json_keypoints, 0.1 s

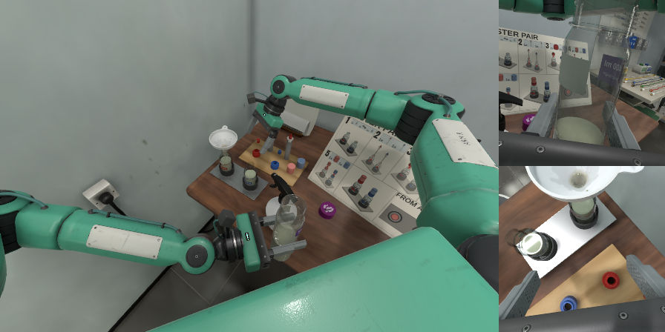R 664 -228 143, -6 45 -89, 99 12 0, 110. L 279 -180 223, -9 -100 -1, -100 8 3, 55. Base. Head -18 49. Camera 129 -26 667, 62 -20 -76, -31 -95 0
{"right": {"points": [671.2, -282.9, 249.5, 600.1, -236.2, 142.9, 728.7, -220.4, 142.8]}, "left": {"points": [289.5, -60.6, 224.4, 242.2, -177.0, 223.8, 316.4, -183.4, 221.9]}, "base": [0.0, 0.0, 0.000], "head": [-0.319, 0.861]}

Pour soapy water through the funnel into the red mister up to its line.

{"right": {"points": [671.0, -282.6, 249.7, 599.9, -236.0, 143.1, 728.5, -220.2, 143.0]}, "left": {"points": [271.3, -87.6, 207.0, 228.1, -204.2, 205.9, 292.5, -210.1, 205.8]}, "base": [-0.1, -0.1, 0.000]}
